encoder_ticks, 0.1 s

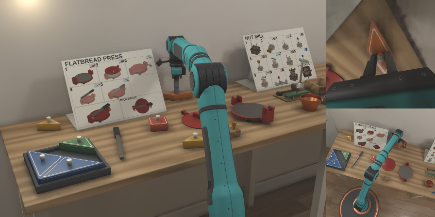R joints -28 28 67 0 84 98, 835 405 909, 0 0 -100, 94 34 0, 23. Base. Camera -957 -107 1593, 88 29 -39, 30 -95 -2
1733,2366,2814,2046,3008,3162,23,0,0,2048

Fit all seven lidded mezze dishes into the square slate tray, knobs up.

1733,2367,2812,2047,3011,3162,0,0,0,2048
